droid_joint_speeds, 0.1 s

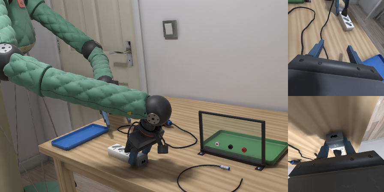R joints 21 60 -25 54 83 -98 33, 579 -824 22, -29 41 -86, -82 -57 1, 45. L joints 48 -11 -95 72 -147 26 20, 540 -567 61, 15 -82 -55, -98 -18 0, 75. Torso joints 856. Camera 502 -1774 494, 12 96 -27, 98 -15 -10

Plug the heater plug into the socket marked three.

[0.00, 0.00, 0.00, 0.00, 0.00, 0.00, 0.00, 0.37, 0.00, 0.00, 0.00, 0.00, 0.00, 0.00, 0.00, 0.32, 0.000]
